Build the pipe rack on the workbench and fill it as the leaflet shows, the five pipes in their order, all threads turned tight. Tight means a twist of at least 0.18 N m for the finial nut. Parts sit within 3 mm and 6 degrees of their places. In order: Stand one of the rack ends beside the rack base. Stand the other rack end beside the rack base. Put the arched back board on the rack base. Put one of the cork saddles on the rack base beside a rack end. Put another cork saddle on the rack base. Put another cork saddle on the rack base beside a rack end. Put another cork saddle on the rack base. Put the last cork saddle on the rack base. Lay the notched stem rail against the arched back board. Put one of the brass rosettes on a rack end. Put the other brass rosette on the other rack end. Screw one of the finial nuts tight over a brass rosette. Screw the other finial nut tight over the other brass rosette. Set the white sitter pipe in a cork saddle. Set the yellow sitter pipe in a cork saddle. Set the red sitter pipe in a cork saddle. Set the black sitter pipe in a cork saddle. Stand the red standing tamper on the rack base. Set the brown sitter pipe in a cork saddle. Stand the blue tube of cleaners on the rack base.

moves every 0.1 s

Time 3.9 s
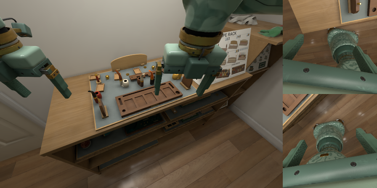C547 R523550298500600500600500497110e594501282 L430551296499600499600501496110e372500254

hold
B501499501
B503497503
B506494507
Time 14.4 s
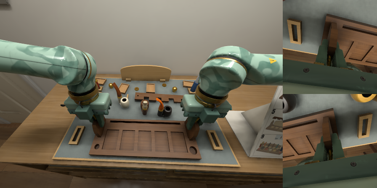C547 R541582286499599485600500497012e611523275 L459583289499599486600500496012e391510283

L500502500
hold
L500502500500500500500
hold
R500501499500500500540 L500502500500500500540
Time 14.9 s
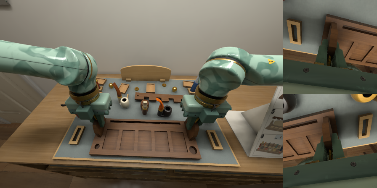C547 R541582287499599486600500497012e611523276 L459583289499599486600501496012e391511284

R500501499500500500540 L500502500500500500540
R500501500500500500540 L500501499500500500535
R500500500500500500513
hold
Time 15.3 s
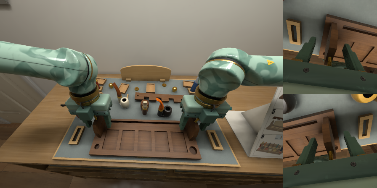C547 R541582286499599485600500497060e611523276 L459583289499599486600501496060e391511284

L500499500
R500498499 L500498500
R500491499 L500491500
R500482499 L500482500
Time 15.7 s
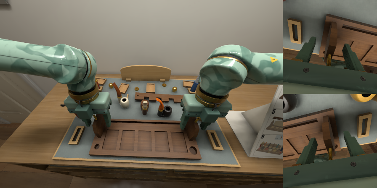C547 R541581286499599485600500497060e611522275 L459582289499599486600501496060e391510283

R500470500 L499470499
R500462500 L499462499
R500463499 L500463499
R500471499 L500471499
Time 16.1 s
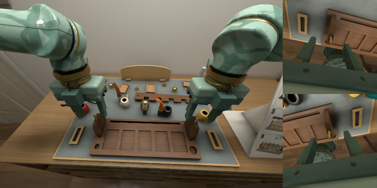C547 R541565286499599486600501497060e611515274 L459566289499599486600501496060e390502279

R500485499 L500484500
R500495500
hold
hold
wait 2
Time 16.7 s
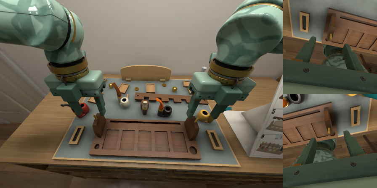C547 R541562286499599485600500497060e610513273 L459563289499599486600501496060e391499278

Re498485495 Le500500500
Re496472490
Re494468488
Re492468487
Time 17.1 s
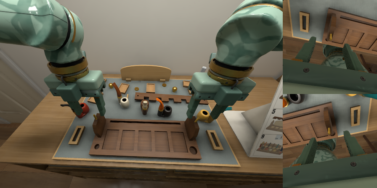C547 R541563286499599485600500497060e609503270 L459563289499599486600501496060e391499278

Re489468487
Re488468486
R500499499500499500500e485468486
R500499499e482468485
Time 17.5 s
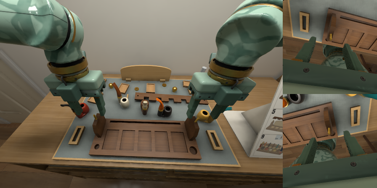C547 R541562286499599485600500497060e604489264 L459563289499599486600501496060e391499278

Re480469485
Re486480490
hold
hold
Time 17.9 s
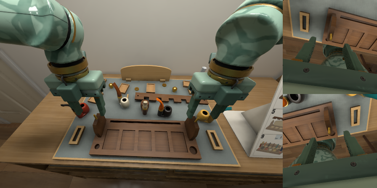C547 R541562286499599485600500497060e598480259 L459563289499599486600501496060e391499278

R495499511500504500472e497505509 L496494513501500500532
R490499522498509500500e494511519 L491490528501501500500
R486500528497513500500e493517526 L486492540501502500500
R485500531496516501500e493520527 L484495548502503500500
